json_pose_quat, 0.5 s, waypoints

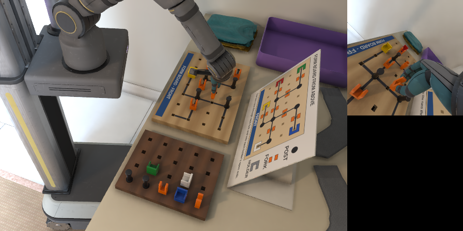R 488 -8 858, 0 0 -100, 33 94 0, 19, tips 13 22 104, 18 54 105, 4 54 105. Base. Camera 304 -762 1573, 4 65 -76, 100 0 6
{"arm": {"position": [0.488, -0.008, 0.858], "rotation": [0.001, -0.169, -0.986, 0.002], "gripper": 0.019, "thumb": [0.013, 0.022, 0.104], "index": [0.018, 0.054, 0.105], "middle": [0.004, 0.054, 0.105]}, "base": [0.000, 0.000, 0.000]}

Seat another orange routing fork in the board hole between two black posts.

{"arm": {"position": [0.489, -0.008, 0.843], "rotation": [-0.001, -0.169, -0.986, 0.001], "gripper": 0.005, "thumb": [0.013, 0.031, 0.102], "index": [0.017, 0.048, 0.104], "middle": [0.004, 0.051, 0.104]}}
